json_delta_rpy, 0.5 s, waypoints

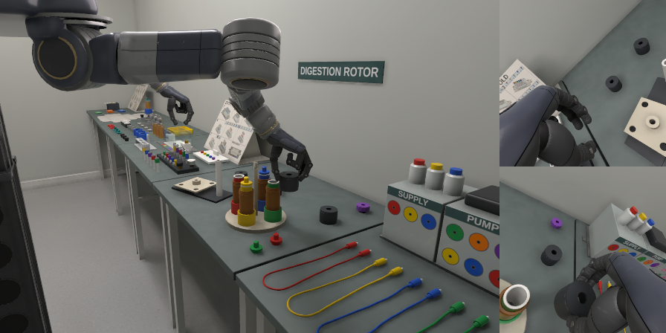R 555 -184 955, 1 1 -100, 92 -39 0, 44, tips 14 18 124, 24 77 125, 6 77 125, -10 43 56, -22 42 51. L 451 375 1034, 0 0 -100, -99 15 0, 23, tips 15 -28 124, 24 -66 125, 6 -66 125, -10 -40 66, -22 -39 60. Base. Camera 27 -890 1245, 48 83 -29, 87 -50 -1

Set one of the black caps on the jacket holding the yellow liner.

{"right": {"position": {"x": 1.7, "y": 3.0, "z": -0.3}, "rotation": {"roll": -0.3, "pitch": 0.2, "yaw": 0.0}, "grip": 0.30, "thumb": {"thumb_x": 1.0, "thumb_y": 28.0, "thumb_z": -8.0}, "index": {"index_x": -1.7, "index_y": -14.6, "index_z": -2.8}, "middle": {"middle_x": 0.1, "middle_y": -13.6, "middle_z": -4.4}, "ring": {"ring_x": -0.1, "ring_y": -0.6, "ring_z": 0.2}, "little": {"little_x": 0.5, "little_y": -0.4, "little_z": 0.4}}, "left": {"position": {"x": 1.9, "y": 3.3, "z": -2.0}, "rotation": {"roll": -0.2, "pitch": 0.1, "yaw": 0.0}, "thumb": {"thumb_x": 0.1, "thumb_y": 0.0, "thumb_z": 0.0}, "index": {"index_x": 0.0, "index_y": 0.8, "index_z": 0.0}, "middle": {"middle_x": 0.0, "middle_y": -0.1, "middle_z": 0.0}, "ring": {"ring_x": 0.0, "ring_y": 0.1, "ring_z": 0.0}, "little": {"little_x": 0.2, "little_y": 0.0, "little_z": 0.1}}, "base": {"forward": 1.5, "left": 1.3, "turn_left": 0.0}}
